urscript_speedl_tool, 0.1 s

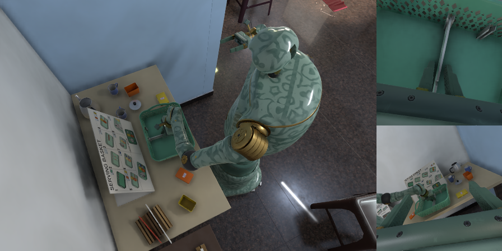R 215 979 967, -92 7 -38, -34 34 88, 110. L -142 1278 568, -35 93 -13, -33 1 94, 20. Base. Camera 1310, 0 90 44, 100 0 0

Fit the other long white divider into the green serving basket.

speedl(in_tool([0.000, 0.000, 0.000, 0.00, 0.00, 0.00]), a=5) # right
rq_move(0) # right
speedl(in_tool([0.040, -0.031, -0.145, 0.05, 0.00, -0.15]), a=5) # left
rq_move(209) # left
set_base([0.000, 0.000, 0.00])
